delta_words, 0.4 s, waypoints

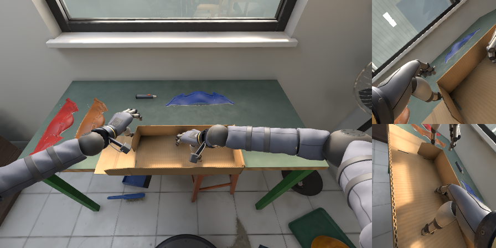R 11 626 375, -1 100 2, -76 -2 65, 96, tips 14 -14 122, 21 106 124, 5 113 124, -13 107 122, -28 104 102. L -214 556 453, 16 88 44, -30 47 -83, 56, tips 13 -15 126, 21 -84 126, 4 -89 125, -12 -94 122, -28 -95 107. Base. Head 0 50. Camera 1420, 0 77 64, 100 0 0

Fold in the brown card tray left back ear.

R right 3 down 12 near 2 tipnear 1 tipright 1 close 3t502506502i500501500m499490503r500500500l500500500 L right 63 down 2 away 24 tipaway 0 open 29t503522497i500491499m500496500r500500500l500499500 B500500500
